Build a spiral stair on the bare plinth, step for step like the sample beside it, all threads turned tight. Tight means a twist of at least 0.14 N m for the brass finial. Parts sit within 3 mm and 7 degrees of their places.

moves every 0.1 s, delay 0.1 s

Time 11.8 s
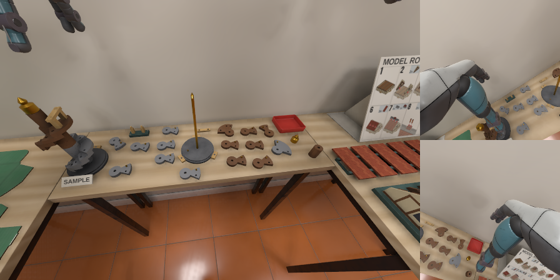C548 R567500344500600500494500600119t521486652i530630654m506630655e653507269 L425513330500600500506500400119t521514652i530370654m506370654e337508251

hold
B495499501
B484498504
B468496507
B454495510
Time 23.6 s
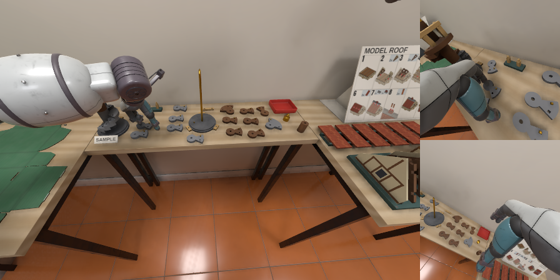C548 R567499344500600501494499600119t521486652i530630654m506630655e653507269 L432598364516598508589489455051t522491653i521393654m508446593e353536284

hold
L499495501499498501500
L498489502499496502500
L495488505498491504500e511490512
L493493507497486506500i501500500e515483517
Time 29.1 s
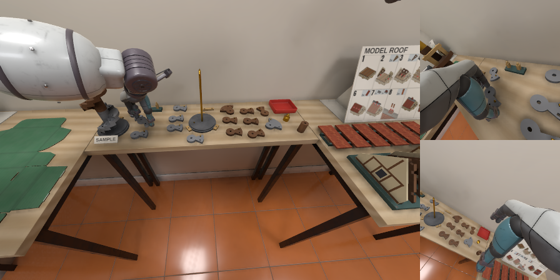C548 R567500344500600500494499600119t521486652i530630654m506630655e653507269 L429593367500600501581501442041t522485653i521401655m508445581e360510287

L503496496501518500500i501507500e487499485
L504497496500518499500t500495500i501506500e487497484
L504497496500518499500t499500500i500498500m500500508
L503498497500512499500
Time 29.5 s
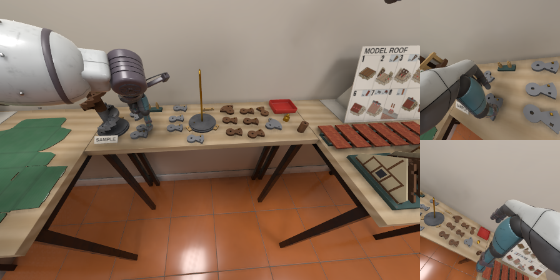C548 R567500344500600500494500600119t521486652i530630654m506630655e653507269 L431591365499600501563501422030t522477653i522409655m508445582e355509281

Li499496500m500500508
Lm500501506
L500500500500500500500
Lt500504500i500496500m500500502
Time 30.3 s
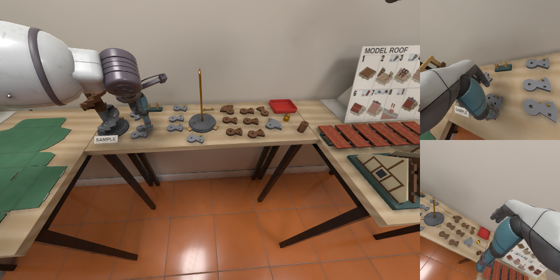C548 R567499344500600500494499600119t521486652i530630654m506630655e653507269 L431591365500600501559501420047t521488653i521395655m508446593e354509280

hold
Lt500501500
L500500500499498500500
L500500501498495501500
L499500501497490502500
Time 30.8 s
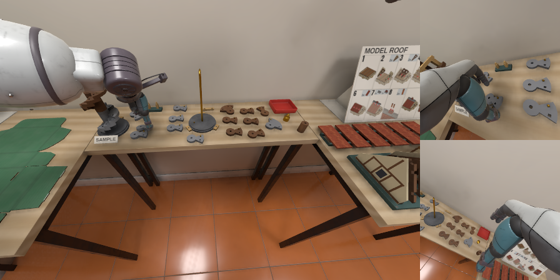C548 R567499344500600501494499600119t521486652i530630654m506630655e653507269 L431591365500600500562500422050t521491653i521394655m508446593e355509281

L497501501495486502500
L497501501494483502500e516496517
L497501502494482502500
L497500502494483502500
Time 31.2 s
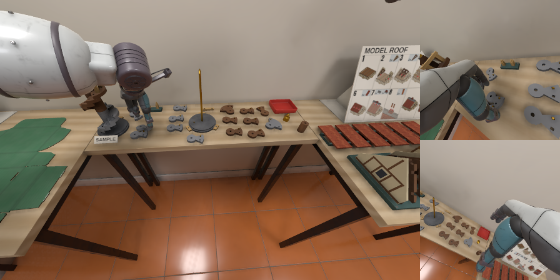C548 R567499344500600500494499600119t521486652i530630654m506630655e653506269 L430591365498600493579497438050t521491653i521394655m508446593e361508288

L497501501493483501500e517498516
L497500501493483501500
L496500501493483501500
L496500502494483500500
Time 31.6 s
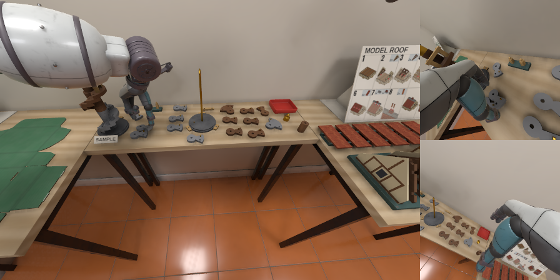C548 R567499344500600501494499600119t521486652i530630654m506630655e653506269 L428591365501599483591492460050t521491653i521394655m508446593e367508293

L496501502494483500500e512501511
L496501501494486500500
L497501500496489499500
L499501500498493499500
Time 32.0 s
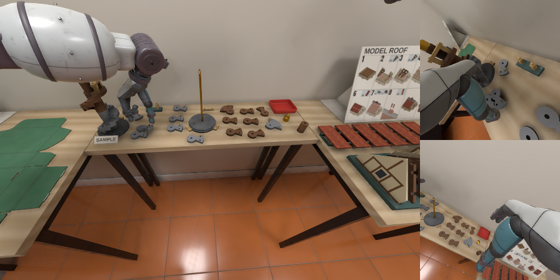C548 R567500344500600500494500600119t521486652i530630654m506630655e653507269 L427592365506597476598489481050t521491653i521394655m508446593e370509297

L499500500498496500500
L499500500
L499500500499499500500
L500500500500499500500
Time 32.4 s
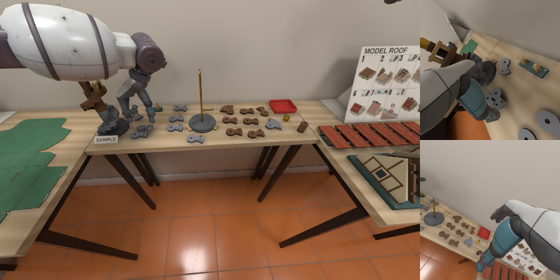C548 R567500344500600500494499600119t521486652i530630654m506630655e653507269 L427592365507596475598489485050t521491653i521394655m508446593e371510297

hold
hold
hold
L499506501
L499512501500500499500
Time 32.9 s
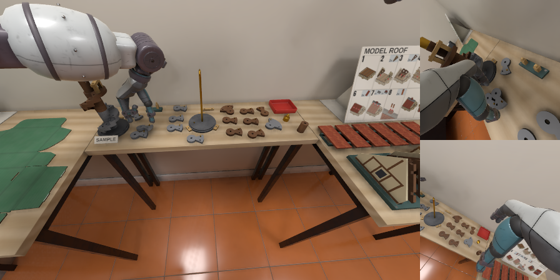C548 R567500344500600501494499600119t521486652i530630654m506630655e653507269 L427592366507597475598489486050t521491653i521394655m508446593e371510298

L500517500
L500517500
L500514500e501505502
L500509500e501501501
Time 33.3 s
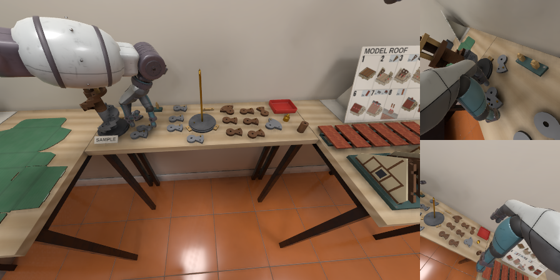C548 R567500344500600500494500600119t521486652i530630654m506630655e653507268 L427599366508596475598488486050t521491653i521394655m508446593e371514298

L500504500
L500502500
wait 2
Lt500496500i500504500
L500501500t500493500i500507500
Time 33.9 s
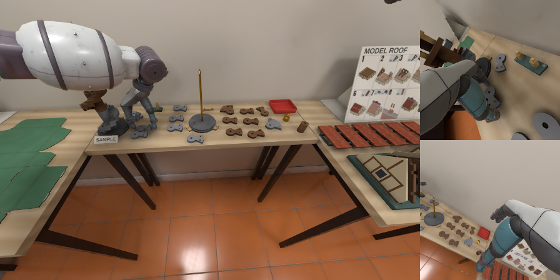C548 R567500344500600501494499600119t521486652i530630654m506630655e653507269 L427600366508596475598488486050t521490653i521394654m508446593e371514299

Lt500490500i500510500
Lt500498500i500503500m500500499
Lt500496500i501505500m500500497
Lm500501496
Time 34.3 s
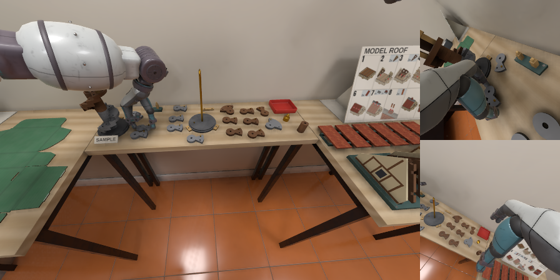C548 R567500344500600500494499600119t521486652i530630654m506630655e653507269 L427600366508596475598488486042t521485653i521399654m508446592e371514299

Lt500494500i501506500m500500496
Li501506500m500500496
Lm500500496
Lm500500496
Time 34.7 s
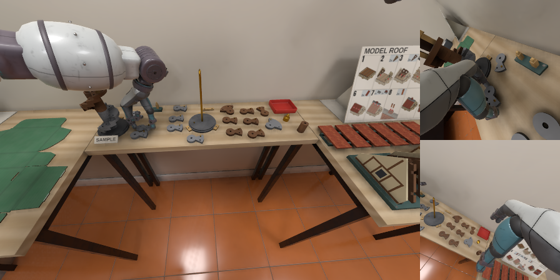C548 R567500344500600500494499600119t521486652i530630654m506630655e653507269 L427600366508596475598488486041t521484654i521399655m508446586e371514299

Li501506500m500500496
hold
Lm500499497
L500497500500501500500
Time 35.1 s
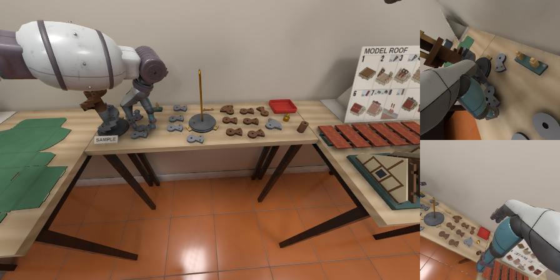C548 R567500344500600500494499600119t521486652i530630654m506630655e653507269 L427600366508596475598488486041t521484654i521400655m508446582e371514299

L501489499500503500500
L503484498500507500500
L506485496500513500500t501494499
L508489495500517500500
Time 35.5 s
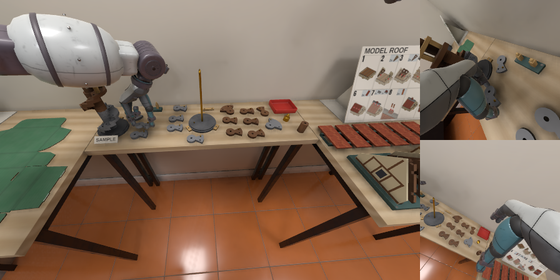C548 R567500344500600500494500600119t521486652i530630654m506630655e653507269 L428595365505596474596488476042t521484653i522400655m508445581e370511297

L508493494500519500500e496491494
L508496494500519500500e496492494
L508496494500519500500e494494493
L508495494500519500500e494495493
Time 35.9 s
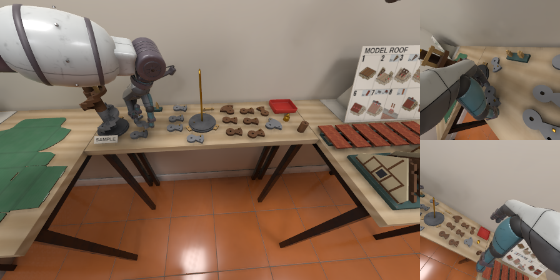C548 R567499344500600500494500600119t521486652i530630654m506630655e653506269 L431593362497596474586489450041t522484653i522400655m508445581e368508295

L508496494500520500500e493494492
L508497493500520500500
L508495494500519500500
L508496493500519500500
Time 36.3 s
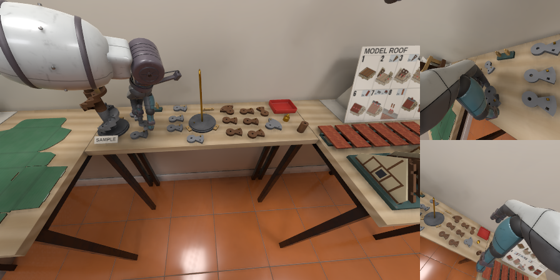C548 R567500344500600500494500600119t521486652i530630654m506630655e653507269 L434591360489596476568489427041t522484653i522400655m508445581e366506292

L508497493500519499500
L508497493500519499500e491499490
L508497494500519500500e492498491
L507498494500519500500e491499490
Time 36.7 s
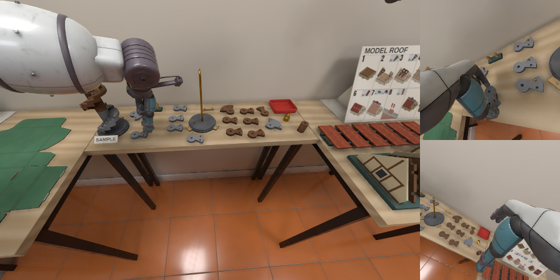C548 R567499344500600500494500600119t521486652i530630654m506630655e653507269 L437590357482596479545489411041t522484653i522400655m508445581e362505288

L507499494500520499500e490501489
L507501494500520499500e490502489
L506502494500519499500e490502489
L505506495500519500500
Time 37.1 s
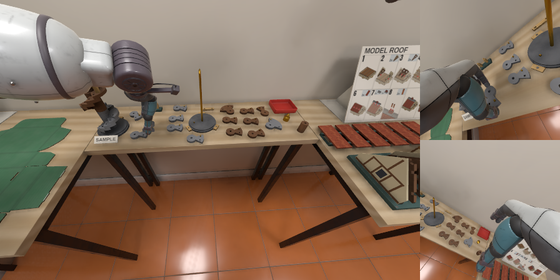C548 R567499344500600500494500600119t521486652i530630654m506630655e653507269 L440590355477596485517489402041t522484653i522400655m508445581e358505283

L504510496500519500500
L502516497500517499500
L501522498500514499500
L500522499500509499500e495511497
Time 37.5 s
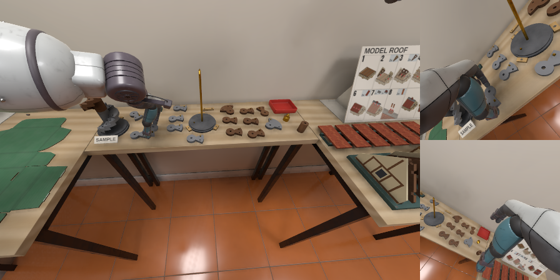C548 R567500344500600501494499600119t521486652i530630654m506630655e653507269 L441596354474596492492489401041t522484653i522400655m508445581e354510280

L500519500e498507500
L500511501
L500506500
hold
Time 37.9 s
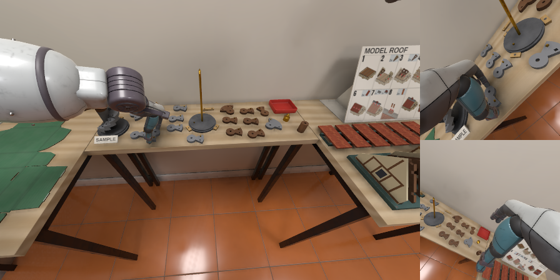C548 R567500344500600501494499600119t521486652i530630654m506630655e653507269 L441601354474596493489490401042t522485653i521400655m508445581e353512281

L499505500
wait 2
L499503500t501495500i501503500
L499502500t500498500i500501500
Lt500501500i500499500
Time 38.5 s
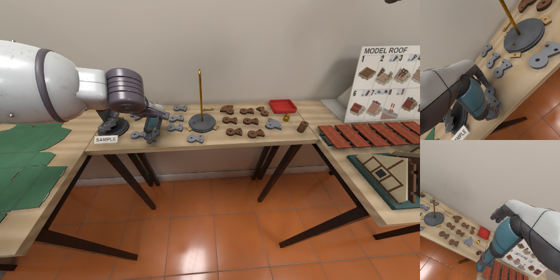C548 R567500344500600501494499600119t521486652i530630654m506630655e653507269 L441601354475597494489491401042t522485653i521401654m508445581e353512280

hold
Lt500501500
Li500498500
Lt500503500i500495500
Lt500505500i500491500m500501503
Li501490500m500500507
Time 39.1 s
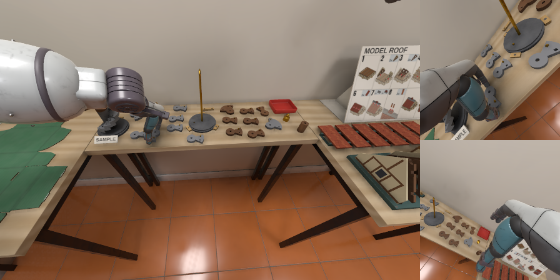C548 R567499344500600501494499600119t521486652i530630654m506630655e653507269 L441601354475596493489490401046t522489653i521400654m508445581e353512280

Lt500502500i501491500m500501509
Li501493500m500500507
Lt500499500m500500505
Ri498500500m500490500
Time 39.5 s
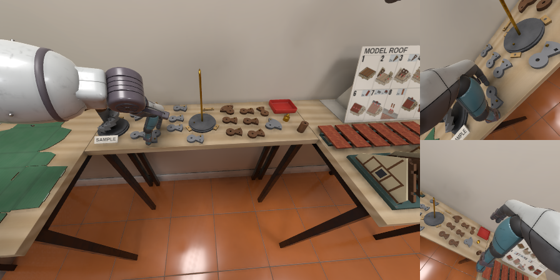C548 R567499344500600501494499600119t521486652i530630654m506630655e653507269 L441600354475596493489490401052t522492653i521392654m508446591e353512280

Ri496500500m500463493
Ri493500499m501436468
Ri494500499m502440450 Li501497500
Rm503466449
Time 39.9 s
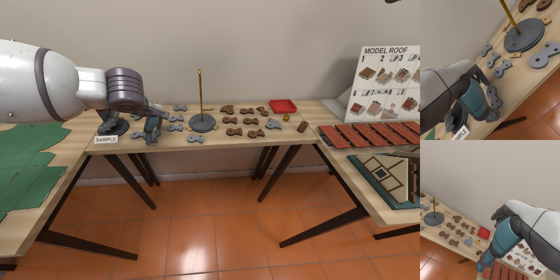C548 R567499344500600501494499600095t521486652i524629653m505575635e653507269 L441600354475596493489490401052t521491653i521392654m508446592e353512280

Rm502489470 Li501498500
hold
Rm500499497
hold
